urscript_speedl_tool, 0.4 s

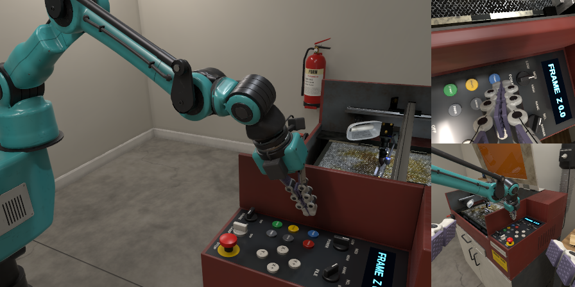R -377 113 440, 91 18 36, 30 29 -91, 116. L 163 394 598, 44 89 10, 81 -35 -47, 0. Camera 1395, -2 39 92, 100 5 0

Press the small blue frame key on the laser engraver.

speedl(in_tool([0.000, 0.001, 0.000, 0.00, 0.00, 0.00]), a=5) # right
rq_move(0) # right
speedl(in_tool([-0.073, -0.016, -0.201, 0.00, 0.00, 0.00]), a=5) # left
rq_move(123) # left
